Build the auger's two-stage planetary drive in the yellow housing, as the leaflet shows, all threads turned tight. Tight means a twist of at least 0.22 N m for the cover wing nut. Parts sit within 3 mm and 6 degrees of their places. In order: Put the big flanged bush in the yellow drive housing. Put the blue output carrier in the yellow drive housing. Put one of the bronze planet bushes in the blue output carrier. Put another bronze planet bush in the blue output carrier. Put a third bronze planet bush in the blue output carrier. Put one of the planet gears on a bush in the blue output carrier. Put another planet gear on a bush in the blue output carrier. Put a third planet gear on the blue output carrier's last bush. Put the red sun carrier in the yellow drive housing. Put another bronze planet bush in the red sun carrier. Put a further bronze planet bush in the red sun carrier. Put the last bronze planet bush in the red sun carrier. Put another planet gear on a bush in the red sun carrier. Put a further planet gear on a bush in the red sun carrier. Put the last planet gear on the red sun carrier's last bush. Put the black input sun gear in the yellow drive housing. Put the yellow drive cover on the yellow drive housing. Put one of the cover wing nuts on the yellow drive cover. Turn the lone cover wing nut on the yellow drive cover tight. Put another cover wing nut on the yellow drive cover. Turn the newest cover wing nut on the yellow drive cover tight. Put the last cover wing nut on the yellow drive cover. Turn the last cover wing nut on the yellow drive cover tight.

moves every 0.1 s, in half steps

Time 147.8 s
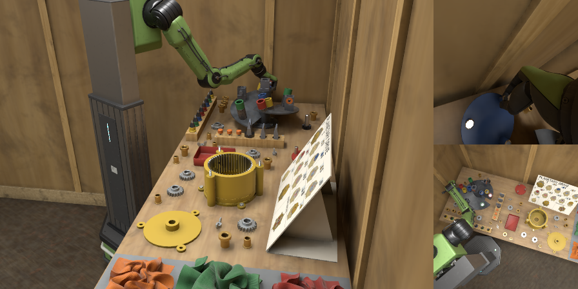C526 R563679769500600499587500549001t514534623i516556624m507544563r489543556e489636705

R510504503492506515500
R510506501492506513500
R510504501492508513500
R510504499492508513500
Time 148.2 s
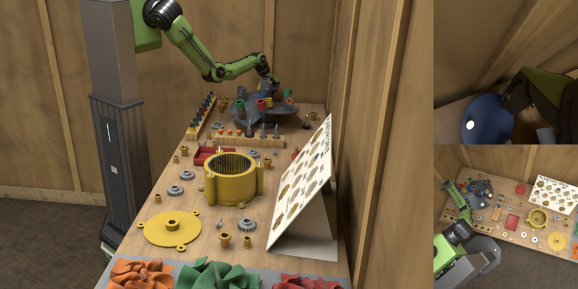C526 R565680770490599493589512543001t514534623i516556624m507544563r489543556e494631710

R510504499492508513500
R510504499494508513500
R510502499495508511500
R508500499495508509500
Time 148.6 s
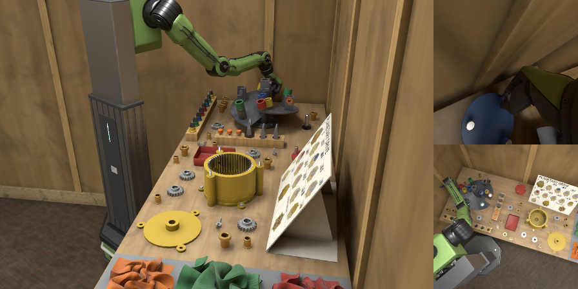C526 R566682770481598489590522538001t514534623i516556624m507544563r489543556e498626715

R506500499497506508500
Rt509540477
hold
hold
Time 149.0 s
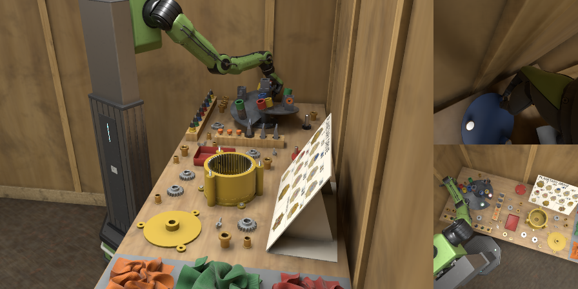C526 R567682769479597488590524535001t515534623i516556624m507544563r489543556e500624717

R498496500500498498500
R494492501503494494500
R492492503503492492500
R492490503505492491500
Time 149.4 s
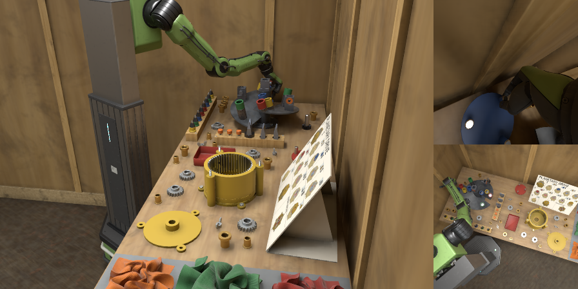C526 R566681770484598490590519540001t515534623i516556624m507544563r489543556e498626715

R490490501505492491500
R490490501505494491500
R490490501505494491500
R488492498507494489500
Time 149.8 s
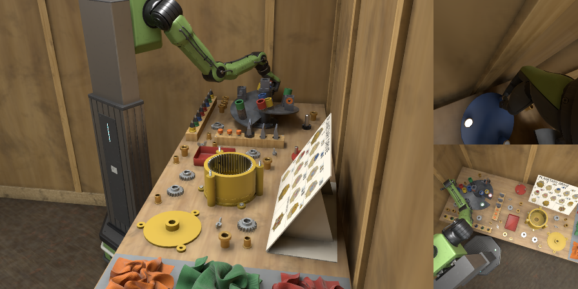C526 R565680770492599493589510545001t516534623i516556624m507544563r489543556e494631711

R488492498507494489500
R488492498505494491500
R488492498505494491500
R488492498507494489500
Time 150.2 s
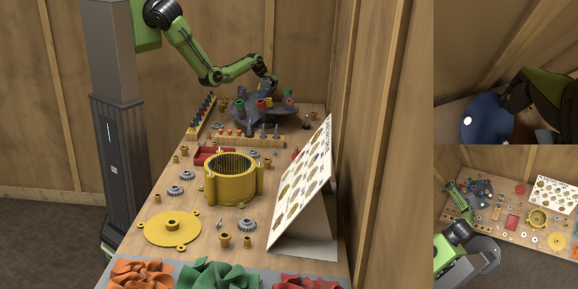C526 R563678769501600498587500549001t516534623i516556624m507544563r489543556e490635706

R488492498507494489500
R488492498507494491500
R488492498507494491500
R488494496507494491500
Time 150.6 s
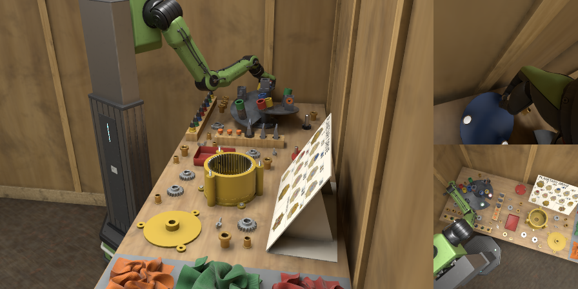C526 R561677769509600504585490552001t517534623i516556624m507544563r489543556e487638701

R488494496507496489500
R486492496509496491500
R486492498507494491500
R486490498507494489500
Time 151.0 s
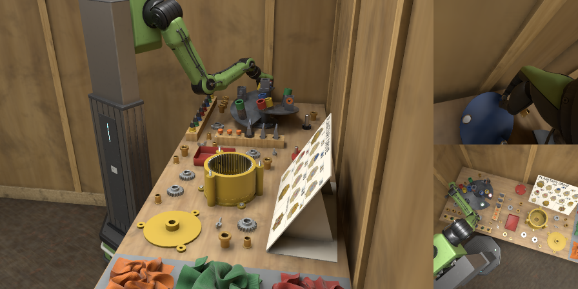C526 R560676768517598510582481555001t517534623i516556624m507544563r489543556e483641696

R486490498509494489500
R488488496509496491500
R488486496509496491500
R486484498509494489500
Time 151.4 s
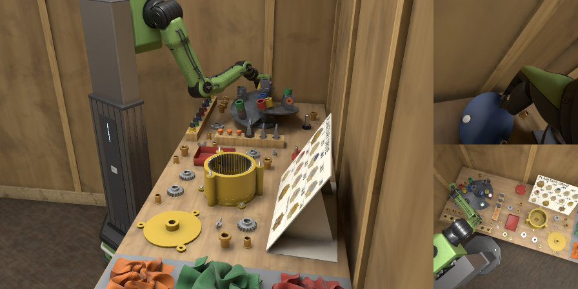C526 R558674767524596517578471555001t517534623i516556624m507544563r489543556e479643691

R486480498507494489500
R488476500507496491500
R489462505509496489500
R491450507509494489500t505541477i508465479
